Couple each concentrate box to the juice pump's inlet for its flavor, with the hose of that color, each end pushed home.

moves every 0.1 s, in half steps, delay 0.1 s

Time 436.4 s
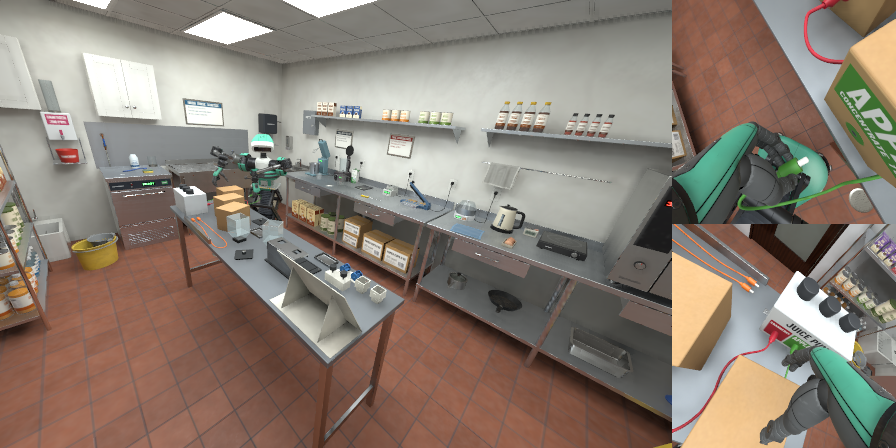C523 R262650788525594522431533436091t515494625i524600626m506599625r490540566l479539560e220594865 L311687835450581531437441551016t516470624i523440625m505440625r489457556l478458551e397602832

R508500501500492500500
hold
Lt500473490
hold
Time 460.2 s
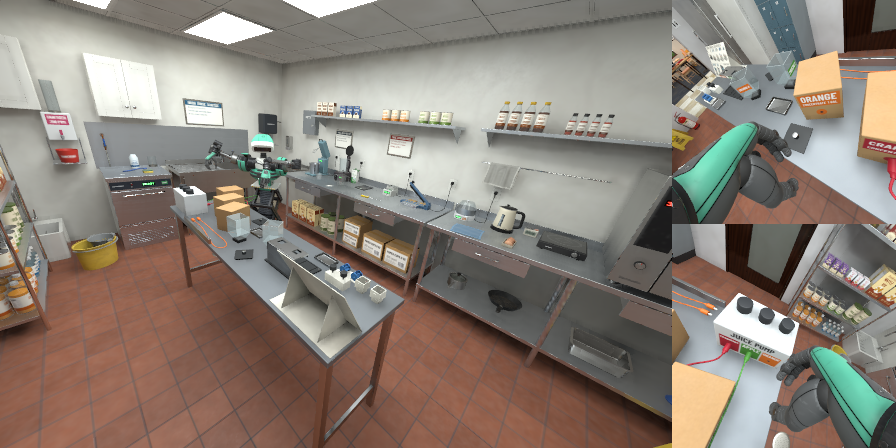C523 R235623809522598499422517439031t515524624i524570625m506570625r490540566l479539560e201596896 L360639757484599506480491598031t515476624i524430625m506430626r490460566l479461560e418604842

B507516477
B511523467
B514530458
B518536448
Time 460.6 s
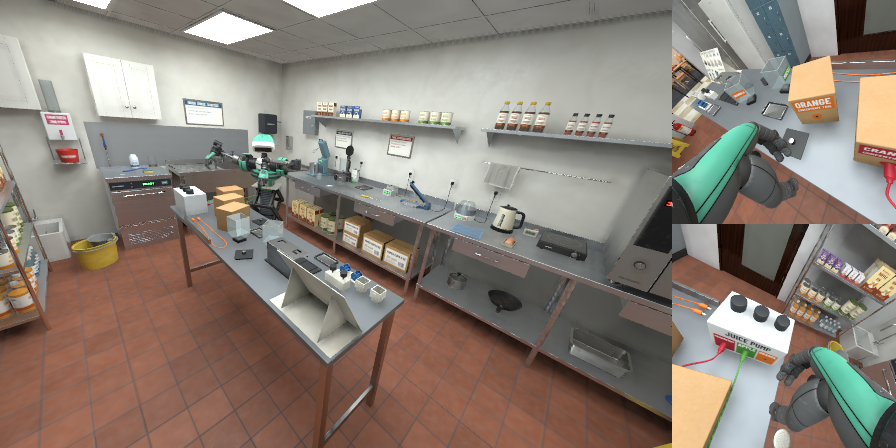C523 R233623812522598498419517444031t515524624i524570625m506570625r490541566l479539560e205596900 L356638752484599507486491599031t515476624i524430625m506430626r490460566l479461560e419604834

B520541440
B523545433
B525549427
B527552422
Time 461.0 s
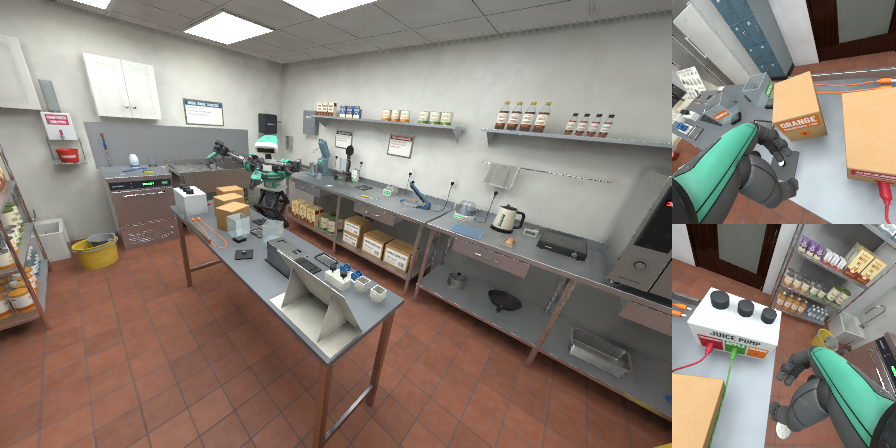C523 R233623817521598495411517458031t515524624i524570625m506570625r490540566l479539560e219596909 L344639738485599509503491600031t515476624i524430625m506430626r490460566l479461560e419604809

B528555419
B530557416
B530558415
B530557414
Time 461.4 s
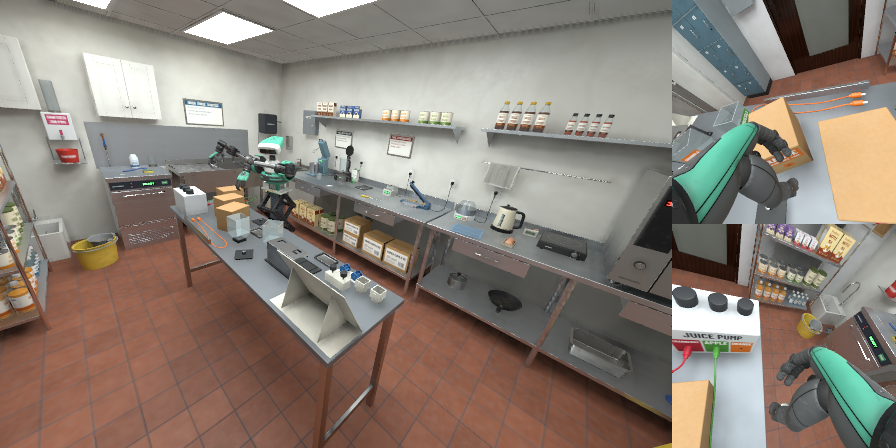C523 R233622825519598490404517479031t515524624i524570625m506570625r490540566l479539560e240596918 L323639723488599512525491596031t515476624i524430625m506430626r490460566l479461560e412604775

B529556416
B529555419
B527553423
B525549427
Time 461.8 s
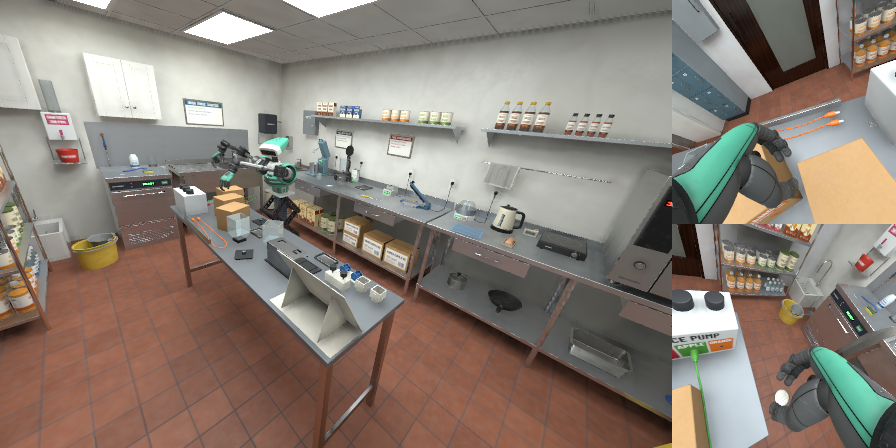C523 R235622834516598485402517503031t515524624i524570625m506570625r490540566l479539560e264596922 L298639713491598515548491588031t515476624i524430625m506430626r490460566l479461560e397604742

B523545433
B520540441
B517535449
B514529458
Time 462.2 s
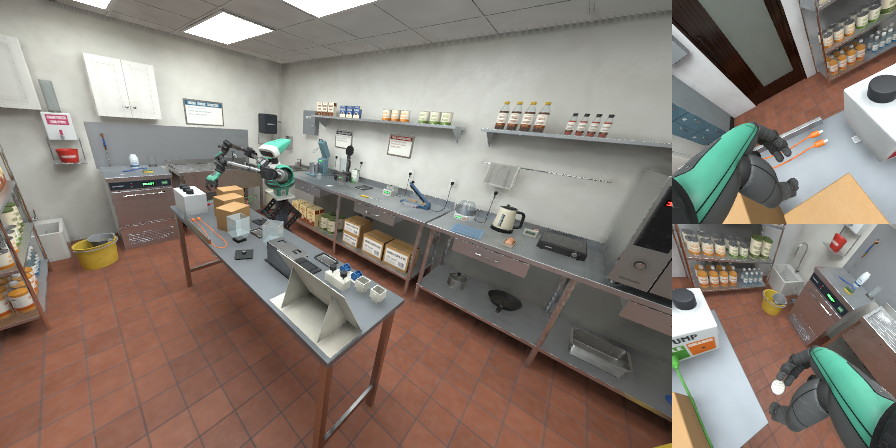C523 R238622840513598483404517522031t515524624i524570625m506570625r490540566l479539560e283596921 L276639709494598516564491577031t515476624i524430625m506430626r490460566l479461560e379604718

B510523467
B507516478
B504508488
hold
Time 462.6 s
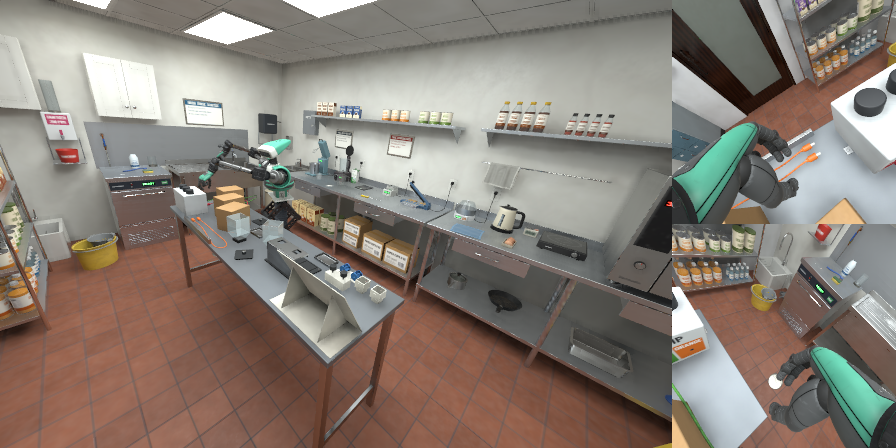C523 R239623842512598482407517532031t515524624i524570625m506570625r490540566l479539560e293596919 L264639709496598517571491570031t515476624i524430625m506430626r490460566l479461560e368604708

hold
hold
hold
hold
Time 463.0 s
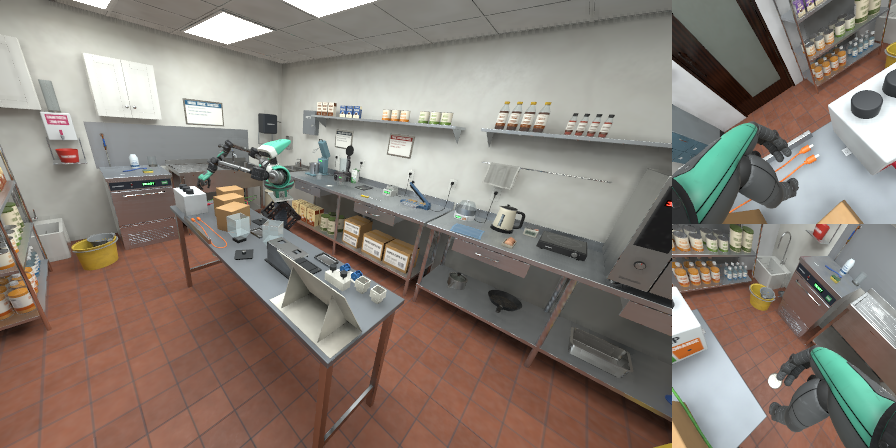C523 R239623844512598481407517532031t515524624i524570625m506570625r490541566l479539560e294596918 L263639710496599517571491569031t515476624i524430625m506430626r490460566l479461560e367604707

hold
hold
hold
L496516496
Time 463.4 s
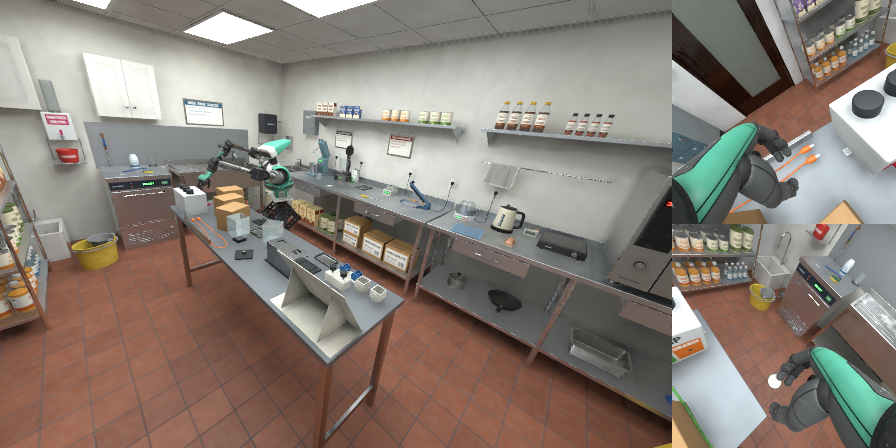C523 R239623843511598481407517532031t515524624i524570625m506570625r490540566l479539560e294596918 L264639709496598517571491569031t515476624i524430625m506430626r490460566l479461560e367604707

L491536489
L482566480
L477584473
L475600471
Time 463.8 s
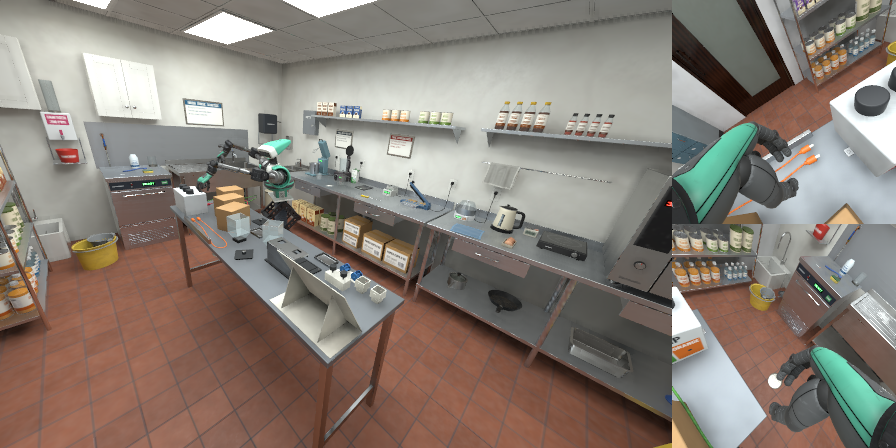C523 R239623843511598481407517532031t515524624i524570625m506570625r490540566l479539560e294596918 L262646707496599517571491570031t515476624i524430625m506430626r490460566l479461560e366606707

L475604471
L475608473
L475608473498498500500
L478604476
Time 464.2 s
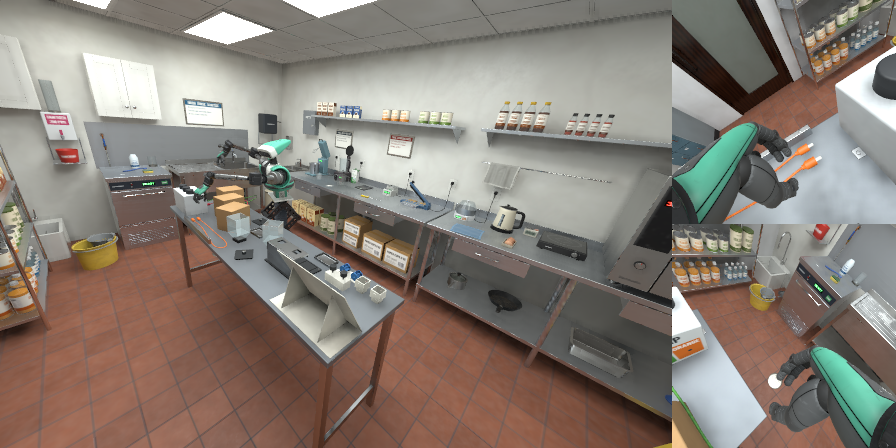C523 R239623843511598481407517532031t515524624i524570625m506570625r490540566l479539560e294596918 L256667701497599517571491569031t515476624i524430625m506430626r490460566l479461560e361615707

L482594480
L489572487
L495548493
L498522498
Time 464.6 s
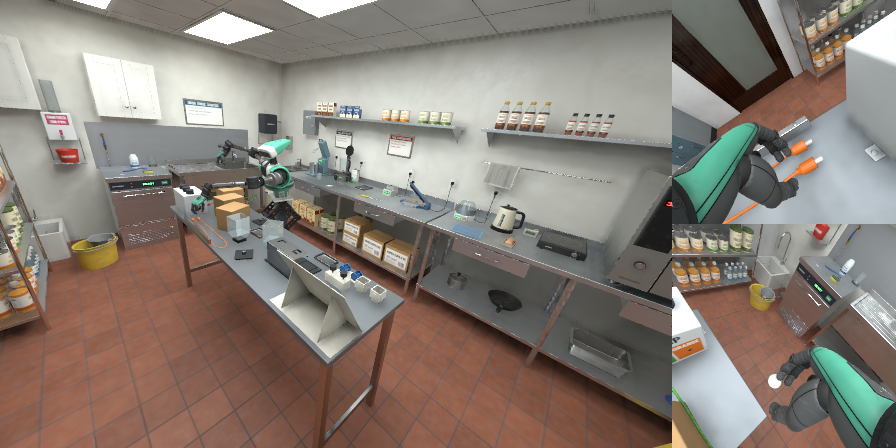C523 R239623843511598481407517532031t515524624i524570625m506570625r490541566l479539560e294596918 L253686697497599516571490570031t515476624i524430625m506430626r490460566l479461560e356623710

hold
hold
hold
hold
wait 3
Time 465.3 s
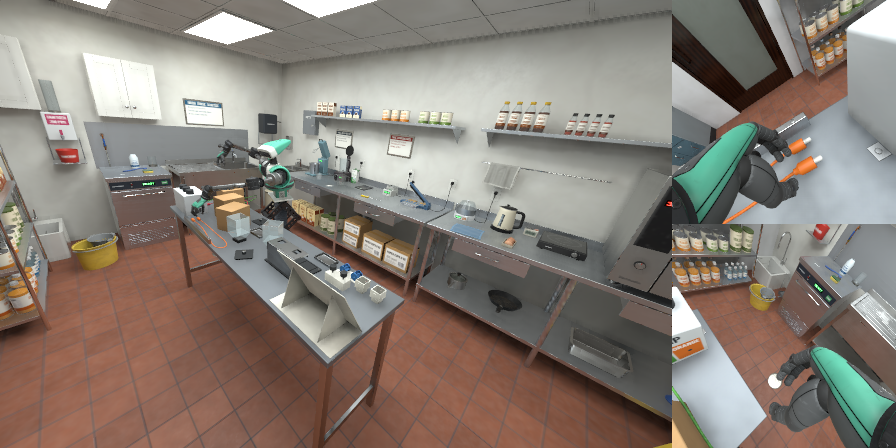C523 R239623843512598481407517532031t515524624i524570625m506570625r490540566l479539560e294596918 L252689696497599516571491570031t515476624i524430625m506430626r490460566l479461560e356624710

L493510505500500502500
L487524513502502502500
L484534514
L489532511502500502500
L497526510e494504503
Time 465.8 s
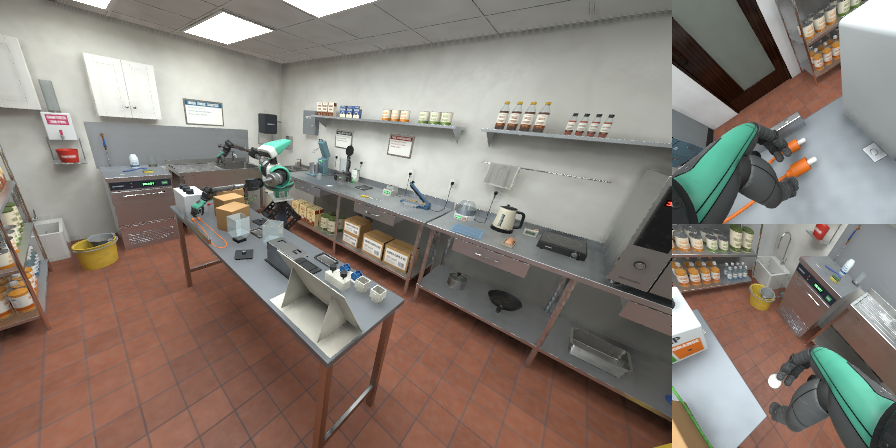C523 R239623843511598481407517532031t515524624i524570625m506570625r490541566l479539560e294596918 L250693698496598517571491569031t515476624i524430625m506430626r490460566l479461560e353626712

L505520509
L509514509
L511512509
L509514509
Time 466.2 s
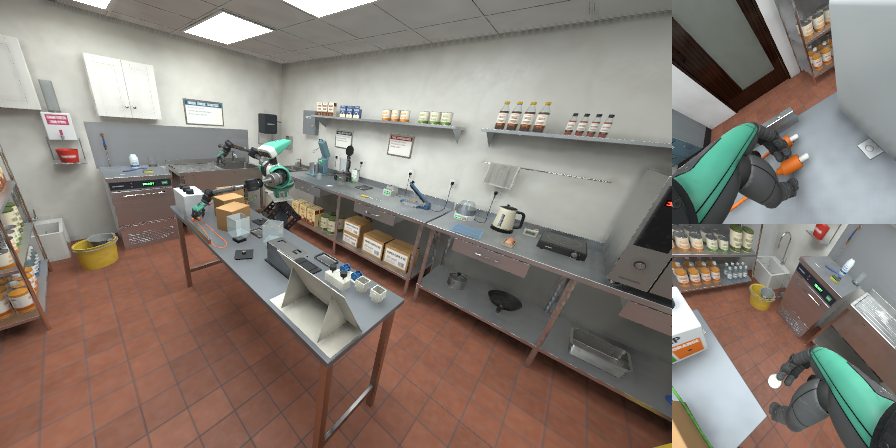C523 R239623843511598481407517532031t515524624i524570625m506570625r490541566l479539560e294596918 L250698700495598517571492570031t515476624i524430625m506430626r490460566l479461560e353627712

L506514505
L504510502
hold
hold
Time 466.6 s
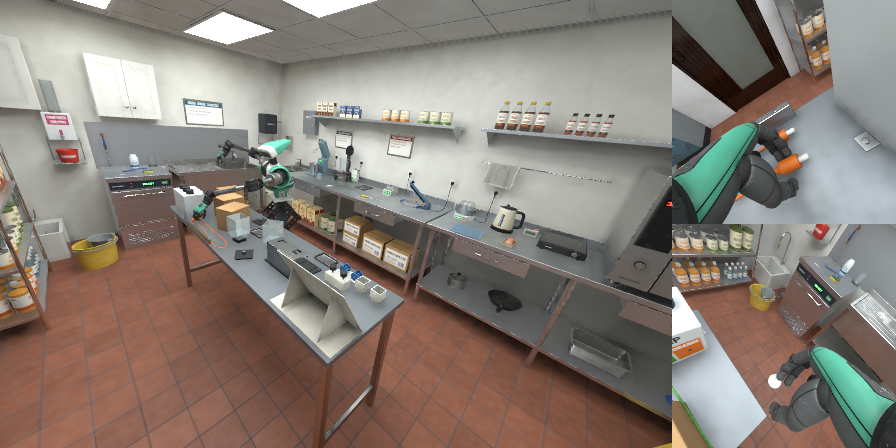C523 R239623843511598481407517532031t515524624i524570625m506570625r490541566l479539560e294596918 L251700701495598517571492570031t515476624i524430625m506430625r490460566l479461560e354628711

Lt500498500i500503500m500503500
Lt500495500i500505500m500505500
Li500505500m500505500
Lt500496500i500505500m500505500
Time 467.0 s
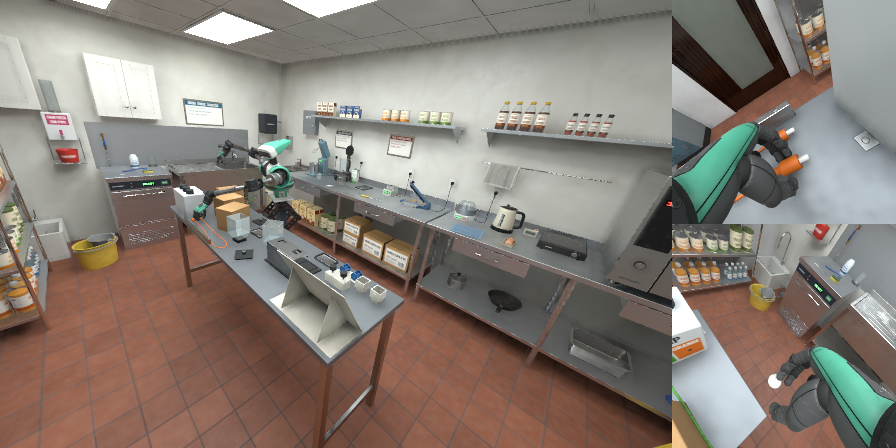C523 R239623843511598481407517532031t515524624i524570625m506570625r490540566l479539560e294596918 L252700701495598517571492570027t515474624i524433625m506433625r490460566l479461560e354628711

Lt500496500i500505500m500505500
Lt500496500i500505500m500502500
Lt500501500m500499500
Lt501490497i499505498m500505498r500500499l500500499
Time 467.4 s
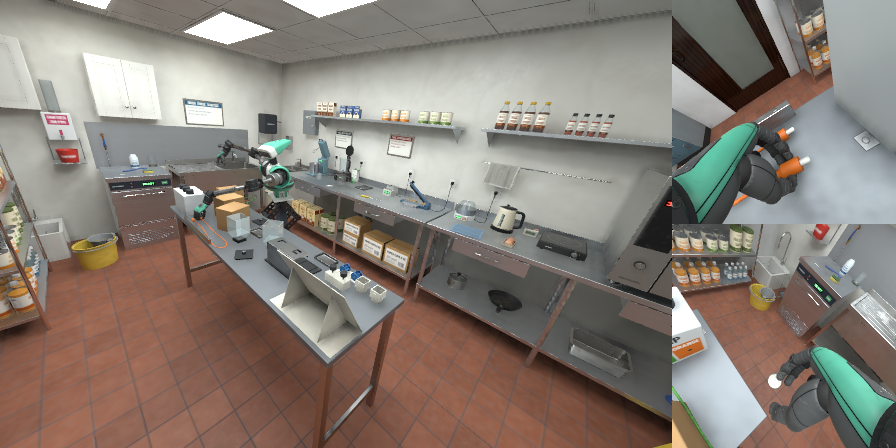C523 R239623843511598481407517532031t515524624i524570625m506570625r490540566l479539560e294596918 L252700701495598517571492570019t515471625i524438626m506437626r490460566l479461560e354628711

Lt502479493i498509496m499510496r500500497l500500497
Lt503471489i498513495m499514494l501500497
L500500500r500500497
Lr500500497l501499497
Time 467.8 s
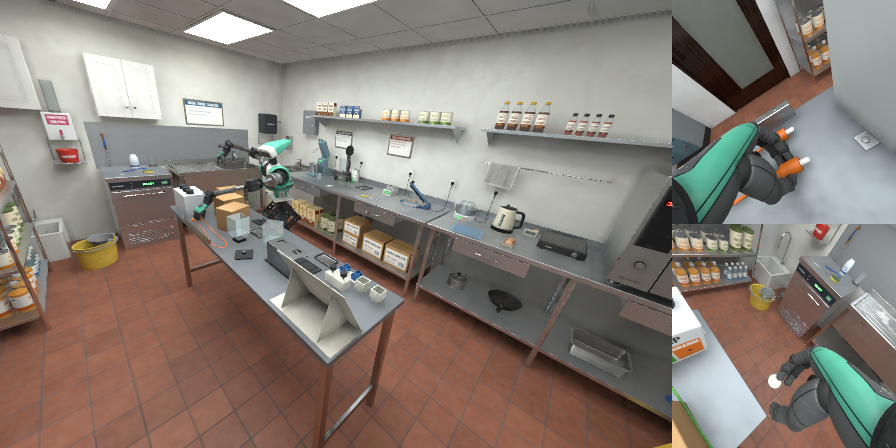C523 R239623843512598481407517532031t515524624i524570625m506570625r490541566l479539560e294596918 L252701701495598517571492570016t515470624i523439625m506438625r490460564l479461557e354628711

hold
Lr500500497l500500498
Lr500499497l500500498
hold
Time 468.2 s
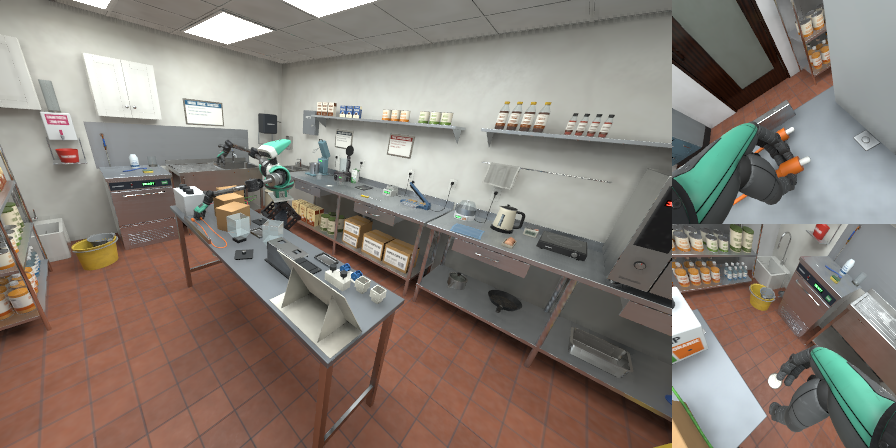C523 R239623843511598481407517532031t515524624i524570625m506570625r490540566l479539560e294596918 L252701701495598517571492570016t515469624i524439625m506438625r490460561l479460554e354628711

hold
L500482500r500499498l500499498
L500460500
L504432498500500502500
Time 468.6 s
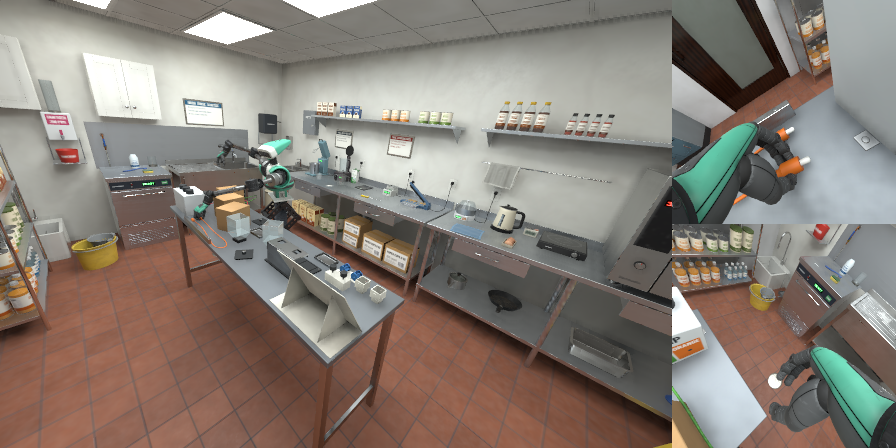C523 R239623843512598481407517532031t515524624i524570625m506570625r490540566l479539560e294596918 L252700701495598517571491570016t515469624i524439625m506438625r490459558l479460553e354628711

L511416495502500502500i497514495r500499499l500499499
L517410490502498504500
L521410488503498506500
L525412489503498508500r499499499
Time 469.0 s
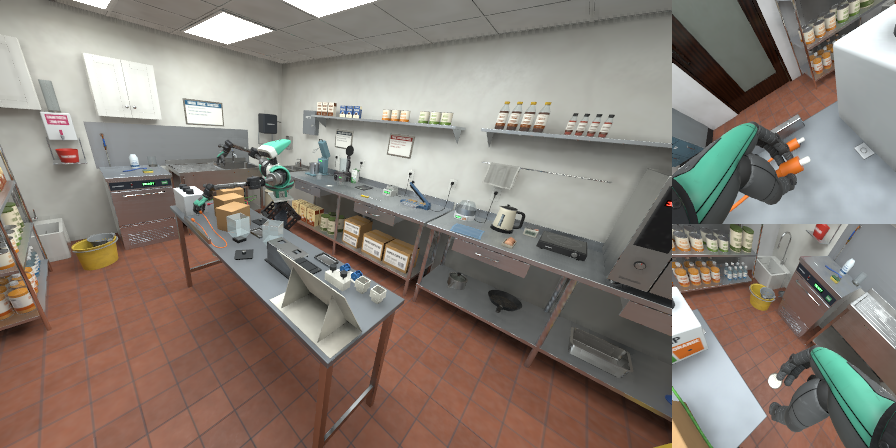C523 R239623843512598481407517532031t515524624i524570625m506570625r490541566l479539560e294596918 L253684700493598518571493570016t515469624i523439625m506438625r490458556l478458551e359621708

L528412487503498506500
L528412487503498506500
L528412487503498508500
L527414489503498508500
